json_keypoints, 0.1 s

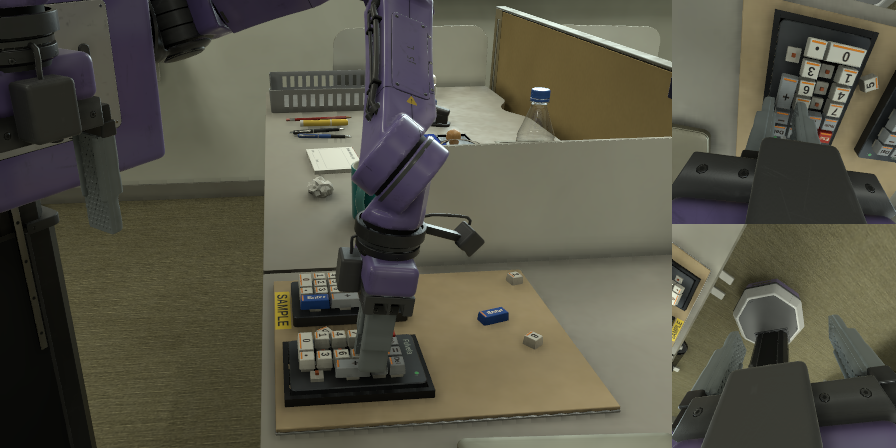R 387 -175 271, 0 0 -100, 0 -100 0, 94. L 483 107 54, -9 -7 -99, -64 77 0, 22. Base. Camera 794 -404 466, -52 75 -40, 82 57 -1
{"right": {"points": [386.4, -174.7, 390.5, 386.5, -117.6, 270.6, 386.6, -231.6, 270.4]}, "left": {"points": [493.9, 116.0, 173.3, 469.5, 123.1, 54.2, 496.4, 91.0, 54.1]}, "base": [0.0, 0.0, 0.000]}

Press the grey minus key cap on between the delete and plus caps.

{"right": {"points": [386.4, -174.8, 390.5, 386.4, -117.7, 270.6, 386.6, -231.7, 270.4]}, "left": {"points": [487.2, 111.1, 176.6, 472.0, 125.7, 56.6, 498.8, 93.7, 56.6]}, "base": [0.2, 0.0, 0.000]}
